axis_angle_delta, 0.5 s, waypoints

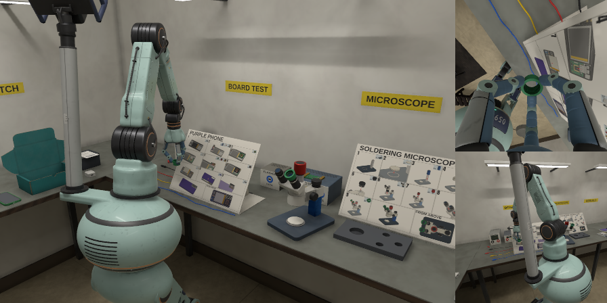R 357 51 162, 0 0 -100, 21 -98 0, 29, tips 0 -21 145, 20 12 146, -21 14 145. Base. Camera -991 -649 686, 90 30 -31, 32 -95 -1

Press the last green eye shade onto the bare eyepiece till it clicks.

position: -7.7 -18.2 4.2; rotation: -0.02 0.03 -1.00 14.5; gripper: 2.7; thumb: 0.0 3.4 -2.3; index: -4.2 -2.6 -3.9; middle: 4.3 -2.5 -3.8
